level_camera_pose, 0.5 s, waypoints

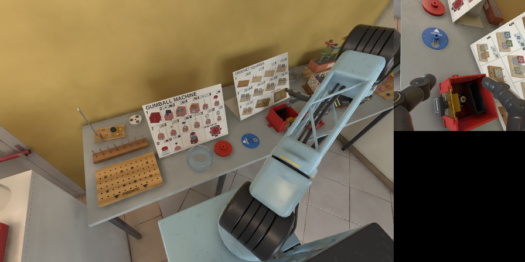R 510 759 693, -73 67 17, -12 -36 92, 79, tips 0 -52 176, 30 125 157, 0 50 178, -30 122 159. Base. Camera 919, 0 80 60, 100 0 0
R628690423427567517488464592079t500500500i500500500m500500500r500500500 B500500500

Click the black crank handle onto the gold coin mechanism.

R619690433456590492430472566080i500499500r500504496
